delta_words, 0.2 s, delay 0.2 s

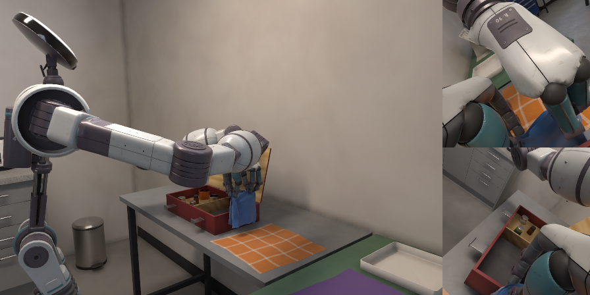R 37 475 1511, 0 100 0, -63 0 78, 0, tips 21 45 152, 29 65 154, 6 66 154. L 112 476 1573, 0 100 1, -61 -1 79, 0, tips 22 -48 152, 29 -68 154, 6 -65 153. Base. Camera 1493, 0 18 98, 100 3 0

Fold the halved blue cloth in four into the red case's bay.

R left 42 down 34 away 55 tipaway 0 close 1t503519493i500489496m500495497 L left 42 down 33 away 55 tipaway 0t502482493i500513495m500504498 B500500500
